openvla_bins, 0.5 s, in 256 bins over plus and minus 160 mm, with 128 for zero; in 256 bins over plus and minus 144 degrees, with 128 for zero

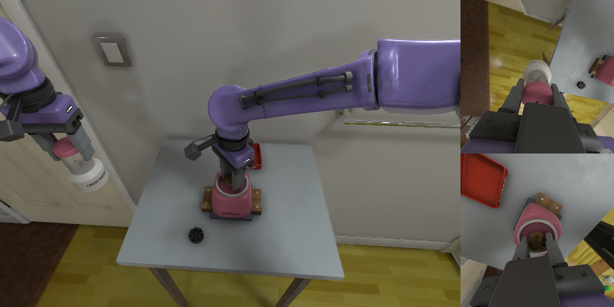R 5 60 564, 0 69 72, 59 59 -56, 35. L -325 -2 469, 0 69 72, 100 0 0, 52. Base. Camera 565, 0 -69 -73

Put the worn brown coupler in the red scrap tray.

128 128 128 128 91 89 61 128 128 128 128 128 128 114 128 128 128
